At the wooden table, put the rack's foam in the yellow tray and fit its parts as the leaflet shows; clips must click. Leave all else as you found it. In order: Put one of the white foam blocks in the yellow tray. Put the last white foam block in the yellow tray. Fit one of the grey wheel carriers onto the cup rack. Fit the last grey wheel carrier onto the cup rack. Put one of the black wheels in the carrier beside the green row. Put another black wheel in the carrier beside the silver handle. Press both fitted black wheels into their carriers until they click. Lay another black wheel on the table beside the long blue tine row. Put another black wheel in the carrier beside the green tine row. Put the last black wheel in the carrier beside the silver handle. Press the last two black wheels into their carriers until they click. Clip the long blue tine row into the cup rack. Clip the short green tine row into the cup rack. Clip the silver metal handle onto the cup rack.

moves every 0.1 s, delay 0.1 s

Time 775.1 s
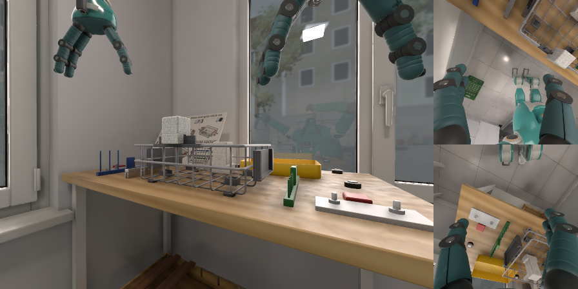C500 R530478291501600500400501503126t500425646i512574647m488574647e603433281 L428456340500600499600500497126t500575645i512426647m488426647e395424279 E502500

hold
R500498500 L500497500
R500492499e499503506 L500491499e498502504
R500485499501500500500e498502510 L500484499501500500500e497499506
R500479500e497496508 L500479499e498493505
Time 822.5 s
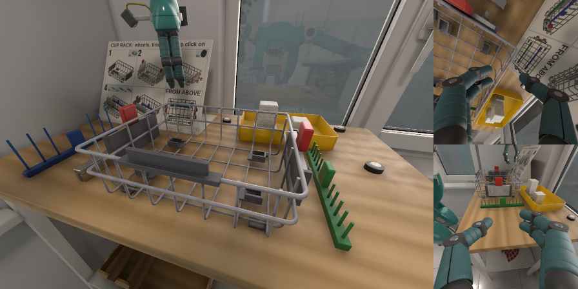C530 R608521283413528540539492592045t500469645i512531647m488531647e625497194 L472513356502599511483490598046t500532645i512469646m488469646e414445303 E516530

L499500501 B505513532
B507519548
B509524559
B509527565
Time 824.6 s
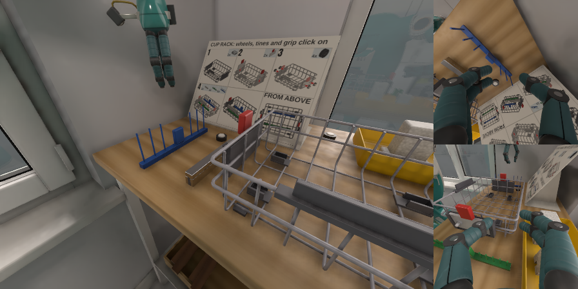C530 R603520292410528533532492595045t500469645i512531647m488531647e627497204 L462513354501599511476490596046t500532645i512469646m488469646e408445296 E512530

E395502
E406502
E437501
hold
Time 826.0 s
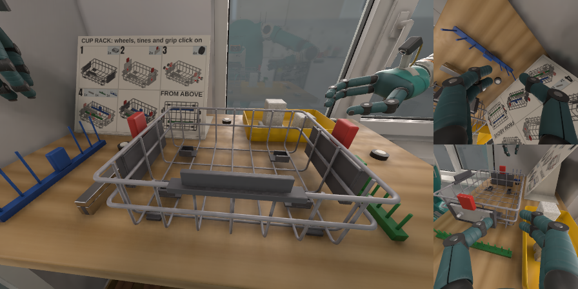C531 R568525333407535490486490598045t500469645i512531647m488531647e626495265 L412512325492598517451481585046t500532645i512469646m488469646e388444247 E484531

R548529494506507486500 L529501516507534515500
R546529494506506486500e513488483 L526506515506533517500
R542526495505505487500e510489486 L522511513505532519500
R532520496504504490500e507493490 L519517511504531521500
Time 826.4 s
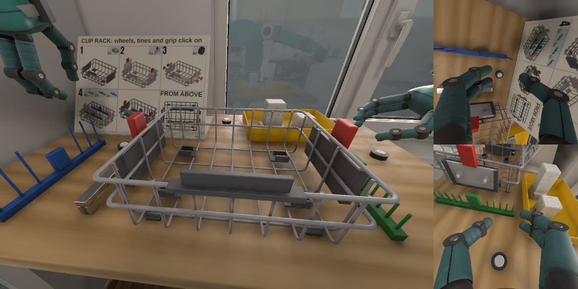C531 R588537331415553503493483598045t500469645i512531647m488531647e632491256 L423513332483593534505467594046t500532645i512469646m488469646e393444252 E484531

R521513498503503494500 L516522508503530523500
R510506499 L513527506502529524500
L511529505502529524500e515507513
L509531505502528525500
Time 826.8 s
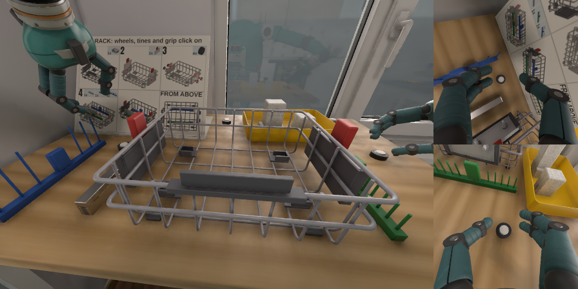C531 R598544330421561509496479598045t500469645i512531647m488531647e634489253 L430522337472583548557474578046t500532645i512469646m488469646e400446258 E484531

L508532504502528525500
L508533503502527525500
L507532503502526524500
L505525503501521519500
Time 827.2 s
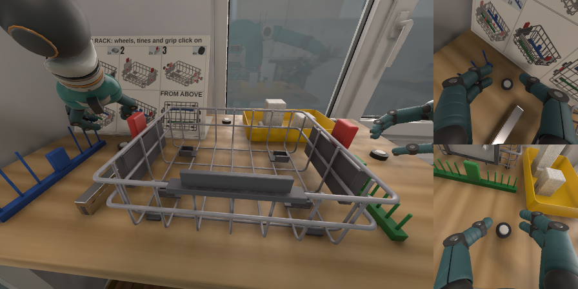C531 R598544330421561509496479598045t500469645i512531647m488531647e634489253 L434536339467570564589501546046t500532645i512469646m488469646e406452264 E484531

L503517502501514513500
R500500500 L502508501501507507500
hold
hold
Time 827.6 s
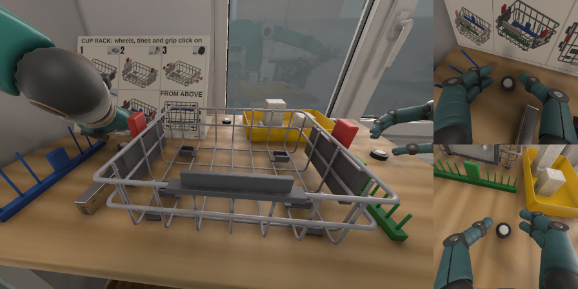C531 R598544330421561509496479598045t500469645i512531647m488531647e634489253 L436544340468561572595520524046t500532645i512469646m488469646e410457266 E484531

hold
hold
R500506500500500499500 L500506501
R500512500 L499513503499501500500e504507503
R500514500499500500500 L499516503
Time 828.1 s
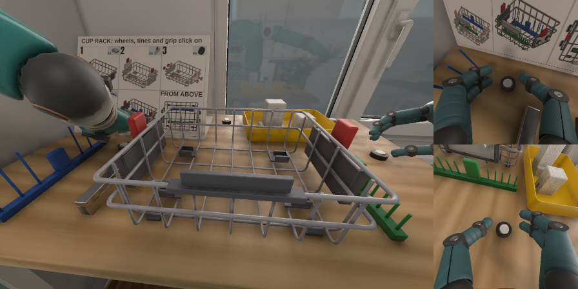C531 R598546330422562509495479598045t500469645i512531647m488531647e634490253 L436546340468562572595520524046t500532645i512469646m488469646e410458266 E484531

R500514500 L500514503500500500500
R500511499 L500512501
R500509499 L500510500
L500505500
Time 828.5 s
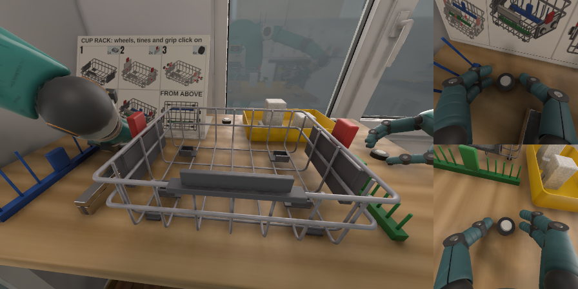C531 R598551330422562509495480598045t500469645i512531647m488531647e633493254 L436551341469562572595521524045t500532645i512469646m488469646e412462267 E484531

Lt500501501
Rt500498501
hold
Rt500503501i500496500m500496500 L499503500t500497501i500504500m500504500
R500504501t500504500i500490500m500495500 Lt500496500i500510500m500510500
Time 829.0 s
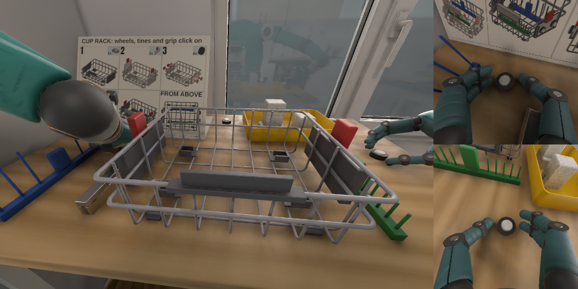C531 R598551330422561508495481598044t500469645i512531647m488531647e632494254 L436552342469562572595520524044t500531645i512469646m488469646e412463268 E484531

Rt500505500i500495500m500495500 L499504500t500496500m500504500
R500505501t500505500i500495500m500495500 Lt500495500i500504500m500504500
Rt500505500i500496500m500495500 Li500503500m500503500
Rt500505500m500495500 Lt500496500
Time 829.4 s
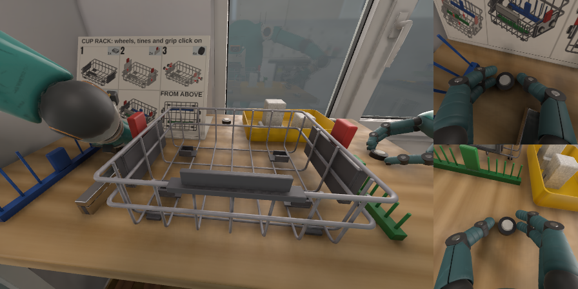C531 R598551330421561508495481598035t500472645i512524647m488525647e632494255 L436552342469561573595519524034t500527645i512478646m488476646e412463268 E484531

Rt500505500 Lt500498500i500499500m500499500
Rt500504499i500497499m500497499 Lt500491498i500506499m500506499
Rt500513496i500490497m500490497 Lt500480493i500515495m500514495
Rt500520493i500485495m500484495 Lt500471487i500523492m500523492
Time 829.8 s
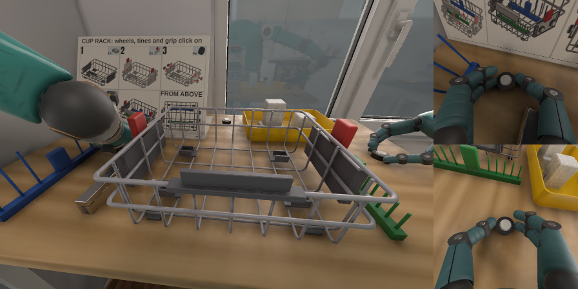C531 R598551330421561508495481598028t500476645i512520646m488522646e632494255 L436552342469562573595520524027t500523645i512480646m488478646e412463268 E484531

Rm500485495 Lt500476489i500517493m500521492
Rt500515495m500486496 L498502500t500482493i500507498m500519494
R500501501t500510497i500500501m500488497 L498501500t500492498i500496503m500517496
R500492501501500500500t500505498i500505502m500491498 L499494500t500498500i500491505m500514497
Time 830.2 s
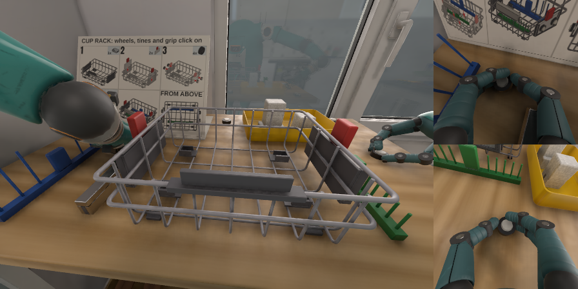C531 R598551330422561509495480598017t500480644i512507642m488522646e632494254 L436552342469562572595520524012t500516643i512498640m488475647e412463268 E484531

R499482501503497500500t500503499i500507503m500492498 L499486500499499498500t500500501i500490504m500512497
R494472499512486500500t500499501i500508503m500495499 L500476499497496490500t500501501i500490503m500509498
R489470496521475499500i500507502 L503473496493494481500t500502501i500492503m500506499
R487472496526470499500i500504501 L503475496490493475500i500494502m500505499e480473485
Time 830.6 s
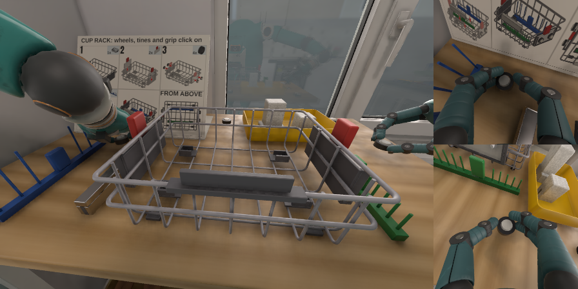C531 R596543329421561506482468593023t500478645i512514645m488522647e634491254 L436545341472567569596512527022t500521645i512487645m488477647e409458266 E484531

R486476495527468500500t500501499m500496499 L504480496489492473500
R485480495527467501500t500501499i500502500m500497499e496498508 L504482496489491473500
R484483494527468501500e497498508 L504484495488491474500i500498500m500503499
R481486493527468502500t500501500e496502507 L505487493487491474500t500499499
